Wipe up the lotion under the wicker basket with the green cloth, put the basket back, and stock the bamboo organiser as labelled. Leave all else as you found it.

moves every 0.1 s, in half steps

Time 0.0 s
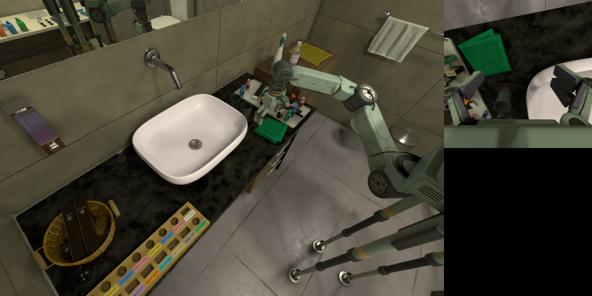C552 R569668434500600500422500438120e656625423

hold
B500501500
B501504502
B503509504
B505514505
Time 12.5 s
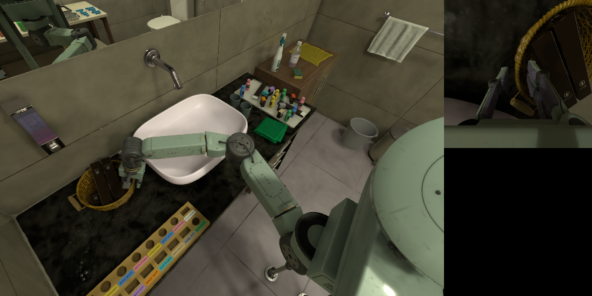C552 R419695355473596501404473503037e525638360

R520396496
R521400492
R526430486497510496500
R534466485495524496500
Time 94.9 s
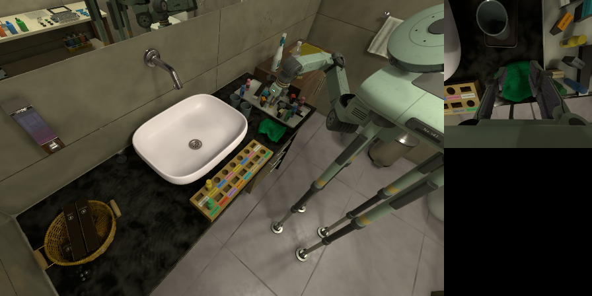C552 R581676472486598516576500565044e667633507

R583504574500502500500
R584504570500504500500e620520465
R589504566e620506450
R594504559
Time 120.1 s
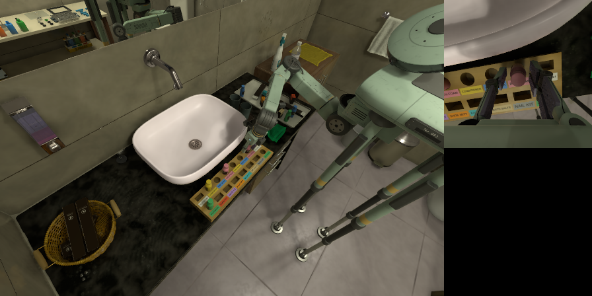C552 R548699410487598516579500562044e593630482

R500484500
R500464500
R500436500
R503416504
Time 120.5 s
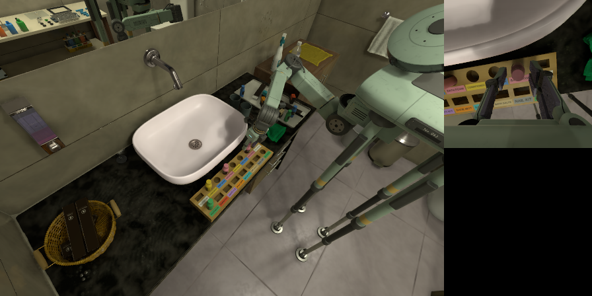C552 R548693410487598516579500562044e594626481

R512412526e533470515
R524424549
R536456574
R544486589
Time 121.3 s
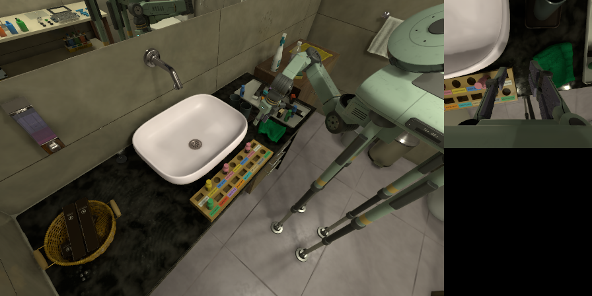C552 R563676439487598516579501562044e626627501

R547504597e608528537
R549504594e618504522
R550502596e622500513
R549502598
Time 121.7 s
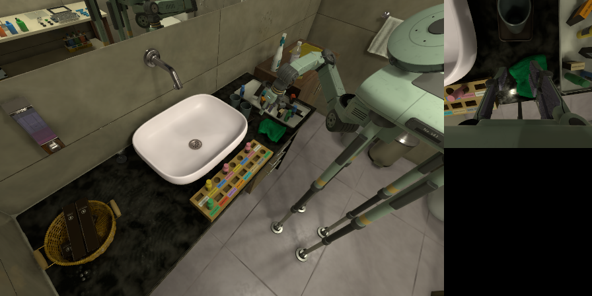C552 R573676460487598516579500562044e651630507

R547504597
R546504594e606504490
R548504595e605500483
R550502596
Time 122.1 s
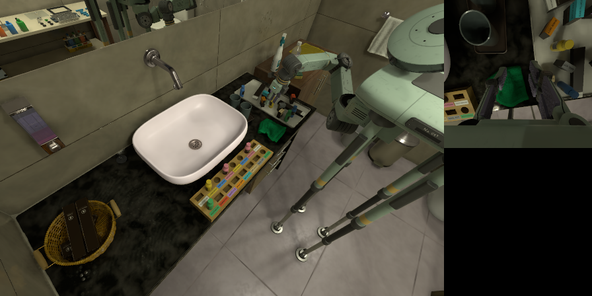C552 R584677481487598516579500562044e674634506

R546506594
R546510594
R545516587
R541522579
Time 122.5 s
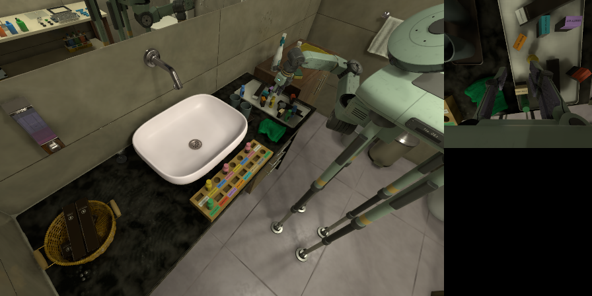C552 R594679501487598516579501562044e689641502

R526526554
R513526528
R504516511
R501506503
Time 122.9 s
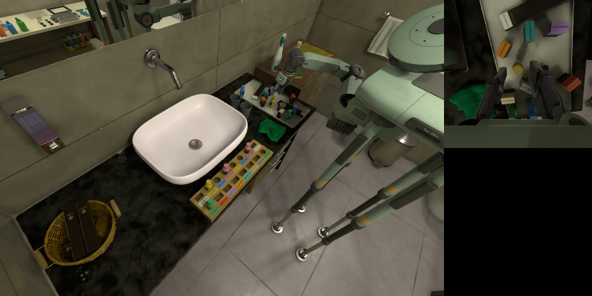C552 R598684509487598516579500562044e694645501

hold
hold
hold
hold
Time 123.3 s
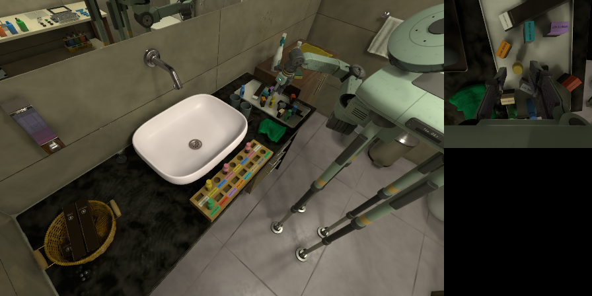C552 R598684509487598516579500562044e694645501

hold
hold
R500516500
R501536498
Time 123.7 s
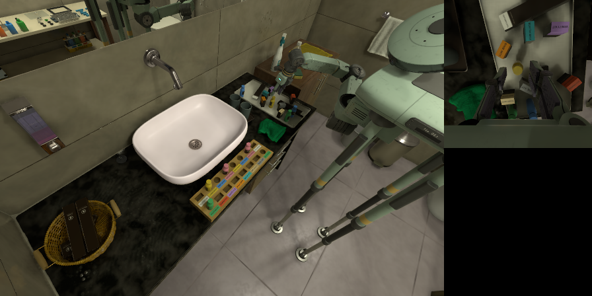C552 R598685509487598516579500562044e694646501

R501552498
R500560500
R500554500
R500540500e504526500
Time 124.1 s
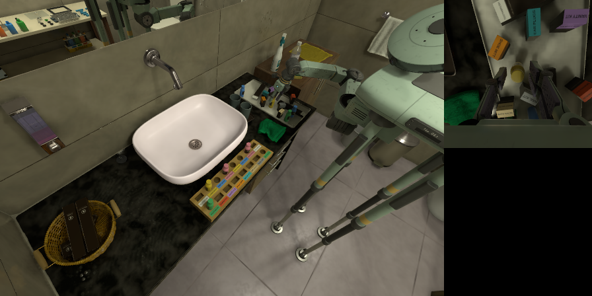C552 R598697509487598516579500562044e695651501

R500522500e502520501
hold
hold
hold
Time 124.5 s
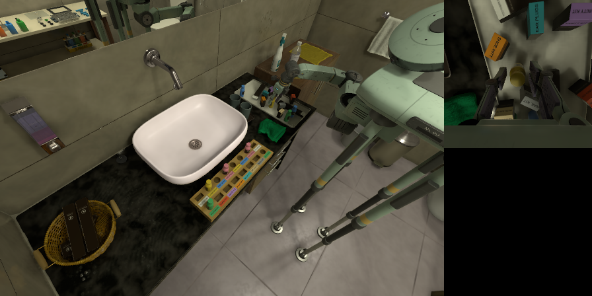C552 R598700509487598516579500562044e695654501

R500500500500500500480
hold
hold
hold
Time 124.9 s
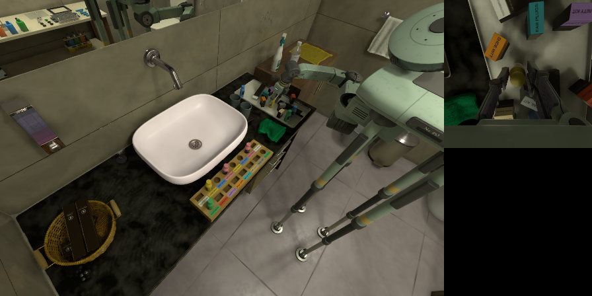C552 R598700509487598516579500562030e695654501

hold
hold
hold
R500500500500500500495
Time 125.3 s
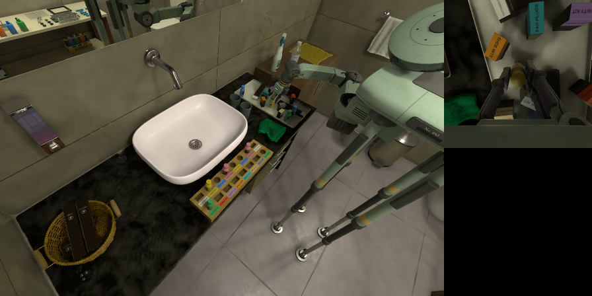C552 R598700509487598516579500562028e695654501

hold
hold
hold
hold
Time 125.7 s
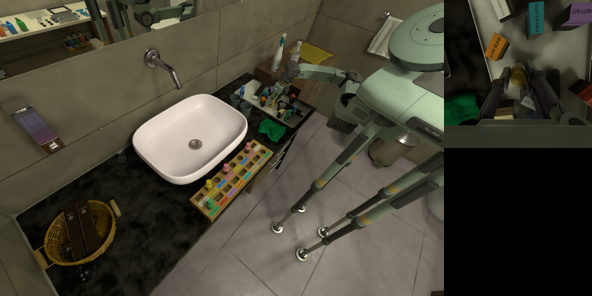C552 R598700509487598516579500562028e695654501

R500484500
R499464497
R493436490
R488416479
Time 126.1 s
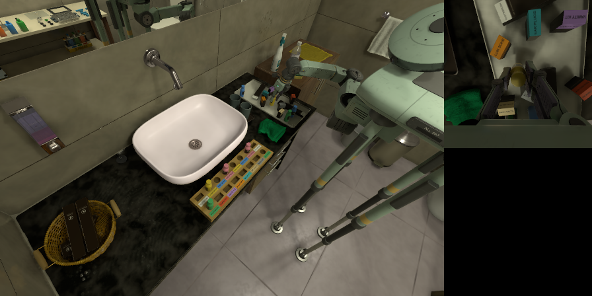C552 R597693508487598516579500562028e694650501

R478414461
R467422443
R459438428
R452454418
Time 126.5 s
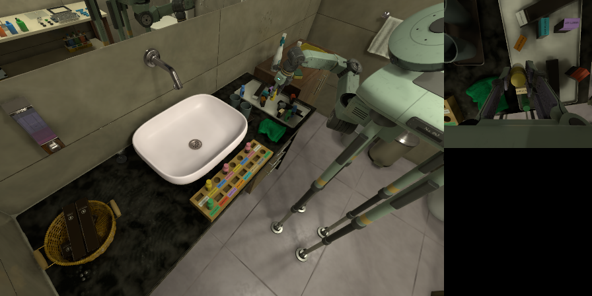C552 R591676496487598517579500562028e685638504

R448470414
R447480411
R447486407
R448490407e411466501
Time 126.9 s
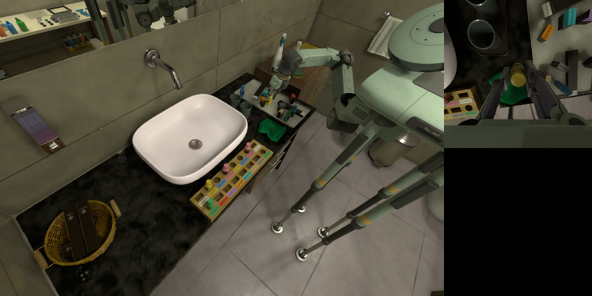C552 R580671477488598517579499562028e668627505

R447492407
R446492408
R447492409
R447490407e392482481
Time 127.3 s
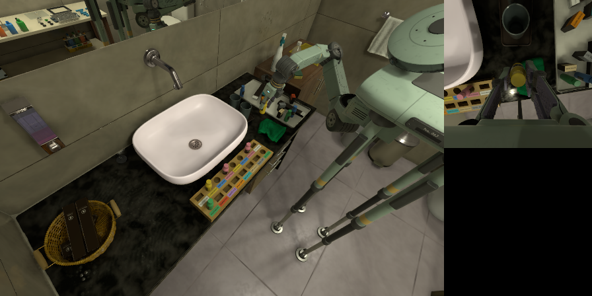C552 R568669457488598517579499561028e646618502

R447490409e386504480
R446492408e389494468
R446492408e391496460
R447490407e391506456
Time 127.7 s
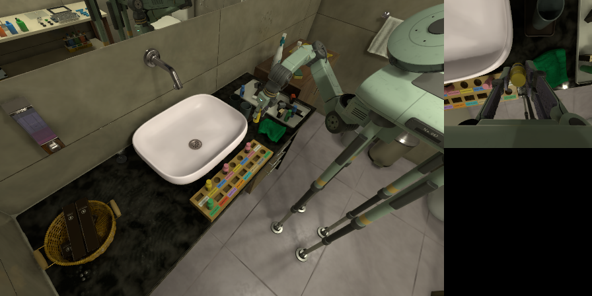C552 R557667437488598517579499561028e622617496

R447492407e399498446
R448492407e412484437
R448492407e422482431
R446494408e424492427
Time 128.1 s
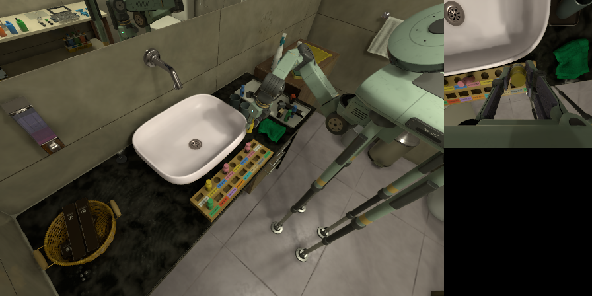C552 R547665419488598517579499561028e601615482

R447502411e418522431
R448512412499498502500e420530430
R453530421
R460542430
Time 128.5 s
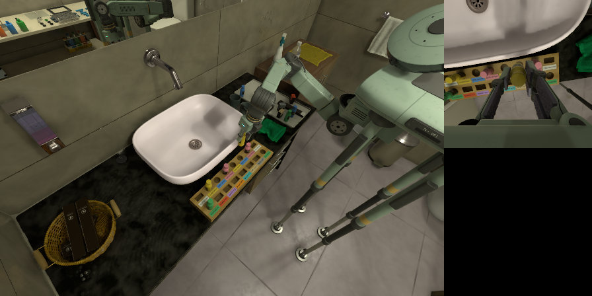C552 R536667400488598517578499562028e585619466

R469554448
R478564463
R484572477
R491572487
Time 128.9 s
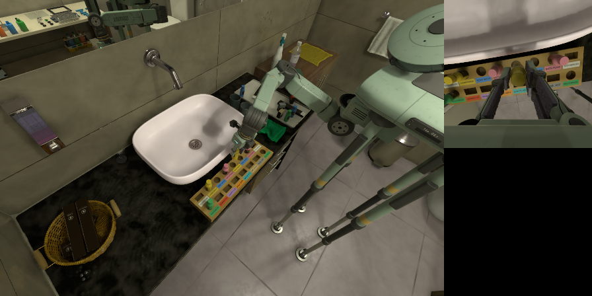C552 R529681388488598517579499562028e578625459

R496558494
R500542500
R502520501
R502506501
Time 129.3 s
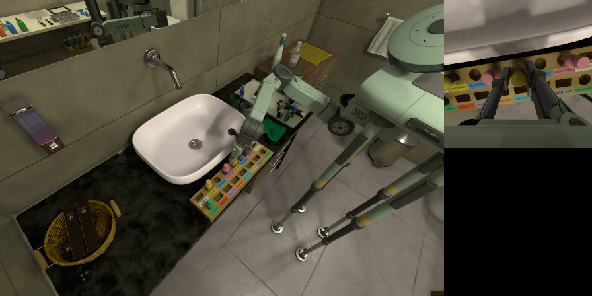C552 R529691388487598516578500562028e577629459

hold
hold
hold
hold
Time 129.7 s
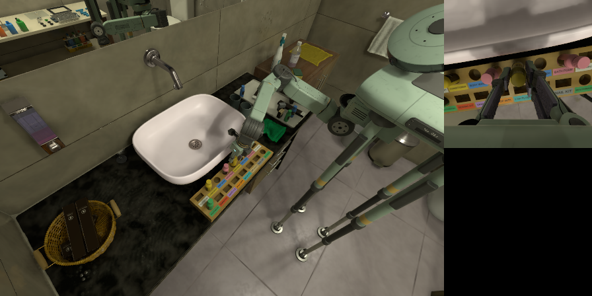C552 R529691388487598516578500562028e577629459

hold
R497504501
R497508501
R499512502
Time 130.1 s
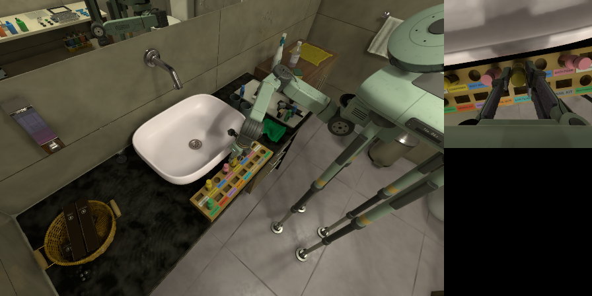C552 R528692388487598516578500562028e577630459

R500514500
R500518500
R500522500
R500522500
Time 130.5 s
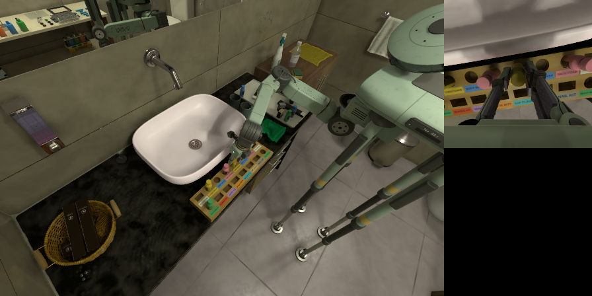C552 R528696388487598516578500562028e576631459

R500518500
R500510500
R500504500
hold
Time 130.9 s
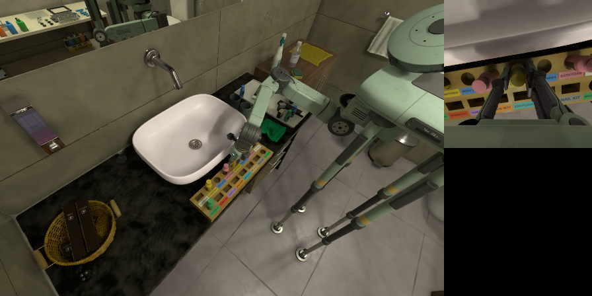C552 R528698388487598516578500562028e576633459

hold
R500500500500500500516
hold
hold
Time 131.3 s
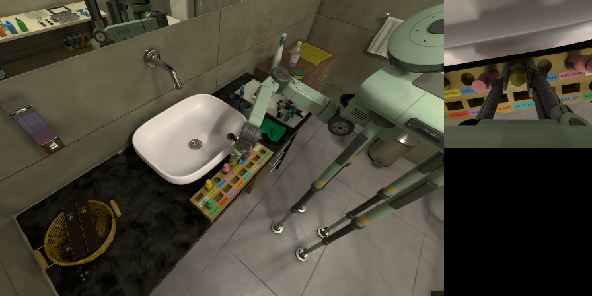C552 R528698388487598516578500562034e576633459

hold
hold
hold
hold
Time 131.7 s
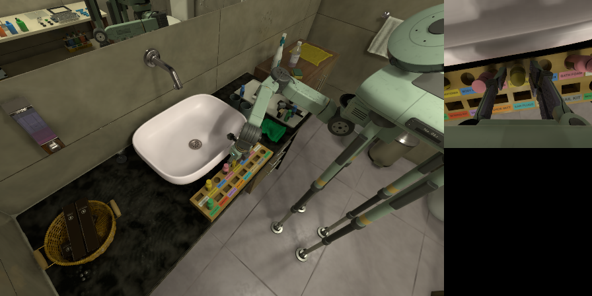C552 R528698388487598516578500562044e576633459

hold
R500484500
R500464500
R500432500e507476499
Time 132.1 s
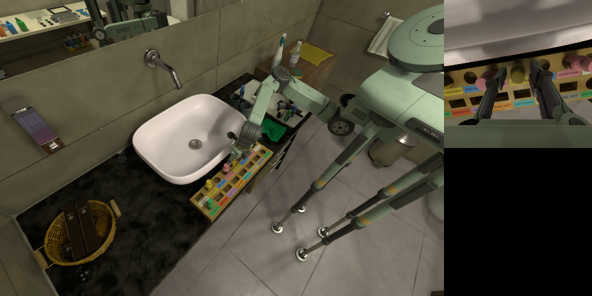C552 R528695388487598516578500562044e576631459

R501412507
R505412531
R509426557
R512456583
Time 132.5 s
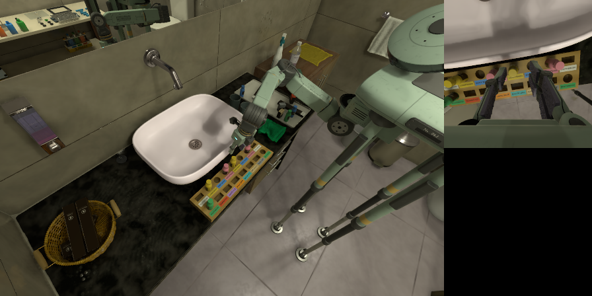C552 R529677394487598516578500562044e581623463

R515482600
R516498607
R517500610
R517500610e563514569
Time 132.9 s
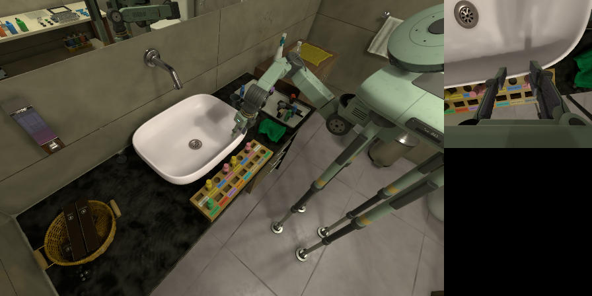C552 R533675417487598516578501562044e594623480

R516500607e563514563
R518500608e567516560
R516498607
R516500607
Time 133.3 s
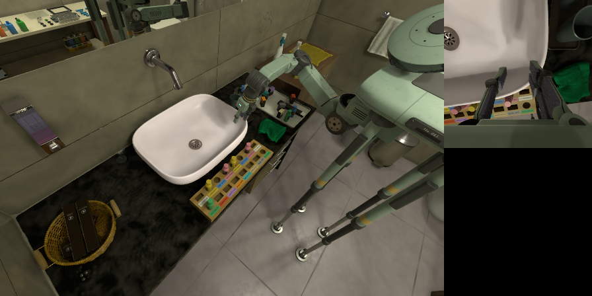C552 R537674440487598516578500562044e609627493

R516500607
R517500610
R516498607
R518498608
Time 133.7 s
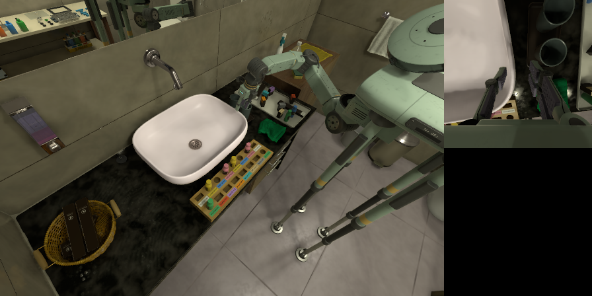C552 R540674461487598516578500562044e623630501

R516500607
R516500607
R516498607
R516498607e542516513
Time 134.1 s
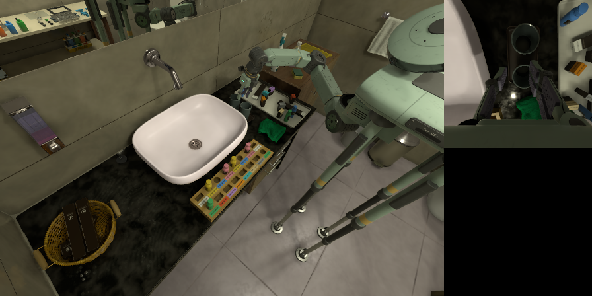C552 R544674487487598516578500562044e635632506

R517500610e539518511
R518502608e533514509
R517502605502502501500e528508506
R515506604e522512506
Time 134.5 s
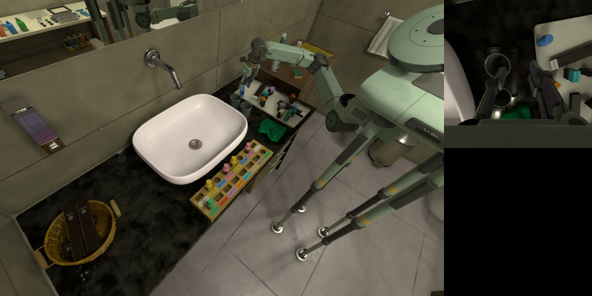C552 R547674510487598516579500562044e643636508

R517514605
R515528595
R512538578
R508540550
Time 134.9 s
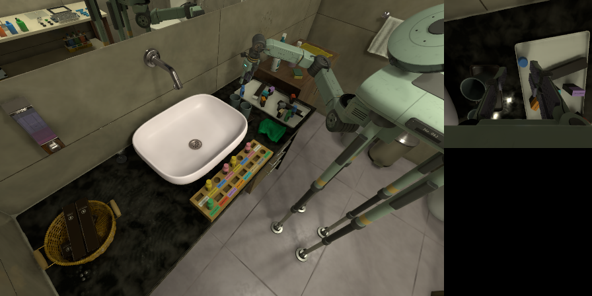C552 R551680531487598516579500562044e646640509

R501534521
R500520504
hold
hold
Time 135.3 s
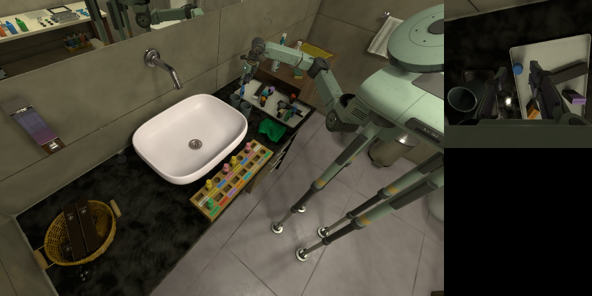C552 R551684534487598516579500562044e647642509

hold
hold
hold
hold
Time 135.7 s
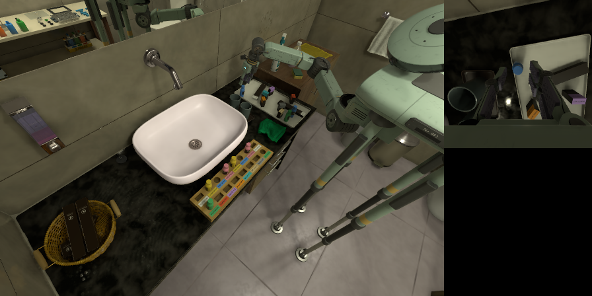C552 R551684534487598516579500562044e647642509

R500516500
R501536498
R501554498
R500560500
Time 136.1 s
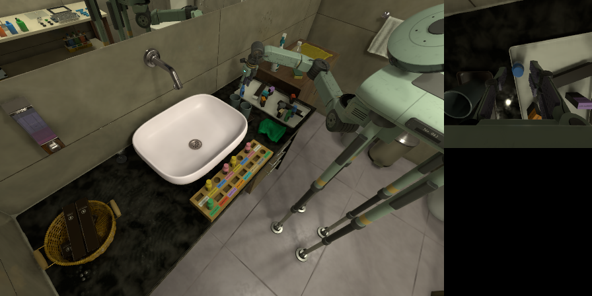C552 R551691533487598516579500562044e647646510

R500554500
R500540500
R500522500
hold
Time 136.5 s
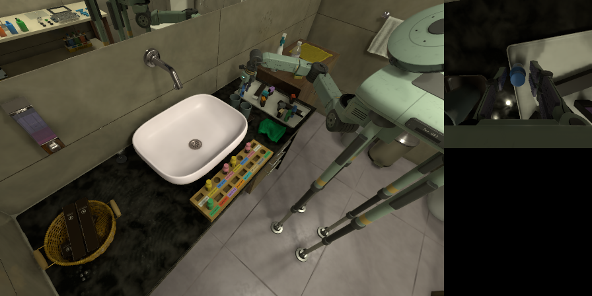C552 R551700534487598516579500562044e648650510

hold
R500500500
R500500500500500500480
hold
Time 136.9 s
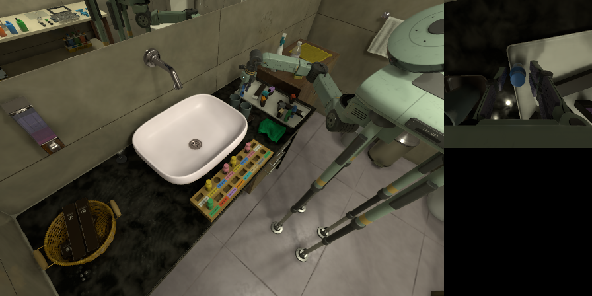C552 R551700533487598516579500562044e648650510

hold
hold
hold
hold
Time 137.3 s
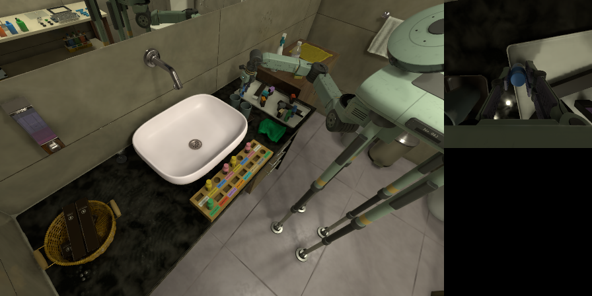C552 R551700533487598516579500562028e648650510

hold
R500500500500500500495
hold
hold
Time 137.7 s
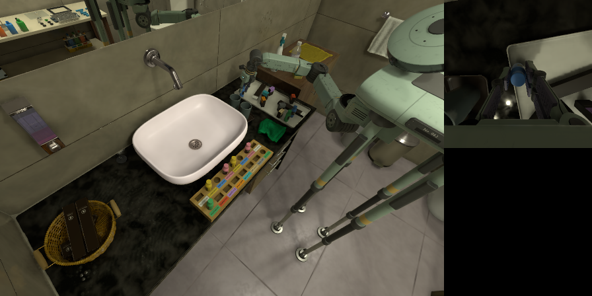C552 R551700533487598517579500562028e648650510

hold
hold
R500484500
R499462497
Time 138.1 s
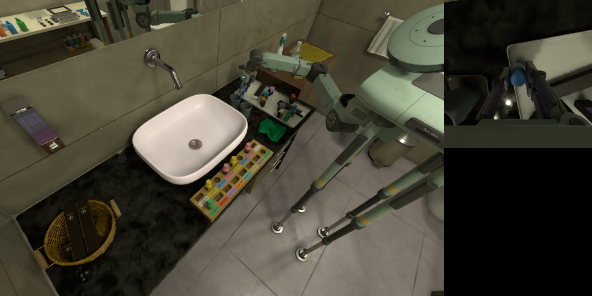C552 R551700533487598516579500562028e648649510

R498432490
R495410482
R491406463
R485412442
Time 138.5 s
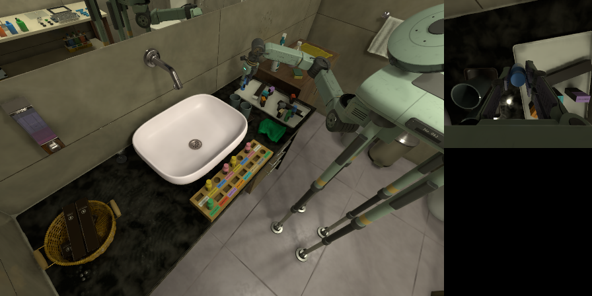C552 R550682529487598516579500562028e646640509

R479428422501498498500e474464490
R476446409
R474466400498498499500
R474480395
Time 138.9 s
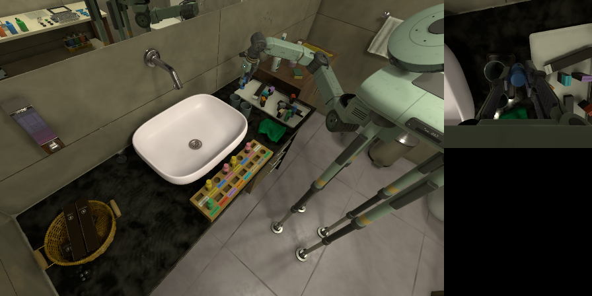C552 R545669510487598517578499563028e640633507

R472488394498498499500
R471492392500496500500
R473496392
R475496393
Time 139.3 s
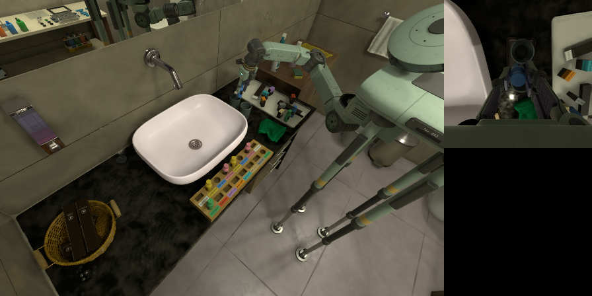C552 R540668490487598517577499564028e631629504

R473496392497498501500
R471496392
R472496394500498500500e437490470
R474494391500496500500
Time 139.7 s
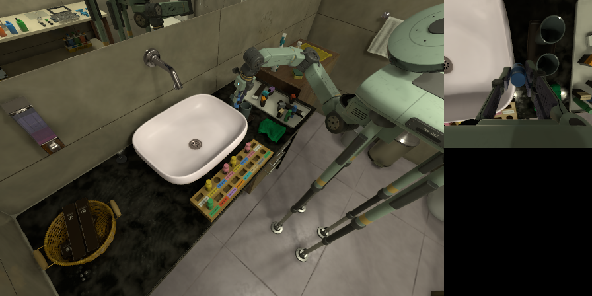C552 R534667463487598516576500565028e618626498

R472494394
R473496392
R471496392500498500500
R472496390
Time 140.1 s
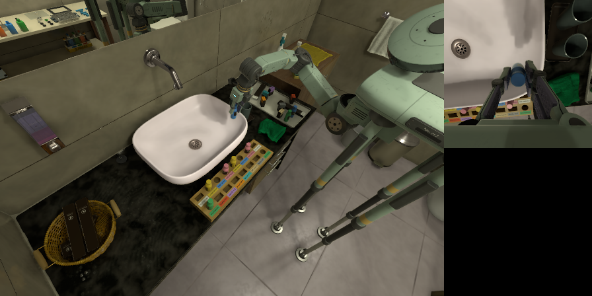C552 R528666440487598516575499566028e604622488

R472494390497498501500
R475494393497498501500
R474494395499496502500e439498432
R471494392
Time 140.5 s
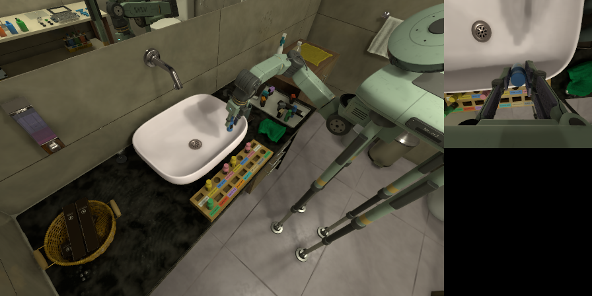C552 R522664417486598515574500567028e590620473

R471496392500498500500
R473496392500498500500
R474494391
R474494391499498502500
